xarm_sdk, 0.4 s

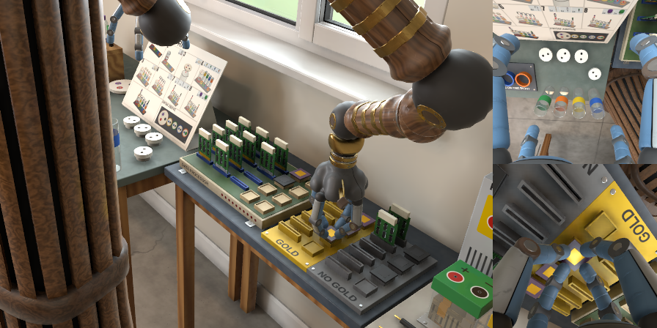R 455 -344 24, 0 0 -100, 31 95 0, 26, tips 0 -22 177, 25 -1 178, 0 23 177, -24 -1 178. L 597 346 297, 3 2 -100, 49 -87 0, 195, tips 0 110 179, 110 0 179, 0 -110 179, -110 0 179. Base. Camera -545 -709 791, 74 45 -50, 55 -84 5
right.set_servo_cartesian([455.1, -344.3, 23.8, 179.9, -0.1, 161.9])
right.set_gripper_position(114)
right.move_thumb(0.0, -22.5, 176.9)
right.move_index(24.8, -0.7, 178.3)
right.move_middle(0.1, 23.3, 177.5)
right.move_ring(-23.8, -0.6, 178.0)
left.set_servo_cartesian([597.2, 346.2, 297.0, 180.0, -2.0, 29.1])
left.set_gripper_position(850)
left.move_thumb(0.0, 109.8, 178.8)
left.move_index(109.8, 0.0, 178.8)
left.move_middle(0.0, -109.8, 178.8)
left.move_ring(-109.8, 0.1, 178.8)
base.move(0.0, 0.0, 0.0)

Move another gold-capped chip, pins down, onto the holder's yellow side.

right.set_servo_cartesian([455.4, -344.4, 17.4, 180.0, -0.1, 161.9])
right.set_gripper_position(49)
right.move_thumb(0.0, -19.4, 175.9)
right.move_index(15.8, 0.3, 174.3)
right.move_middle(0.1, 16.4, 174.5)
right.move_ring(-14.9, 0.4, 173.9)
left.set_servo_cartesian([597.2, 346.1, 297.0, 180.0, -2.0, 29.1])
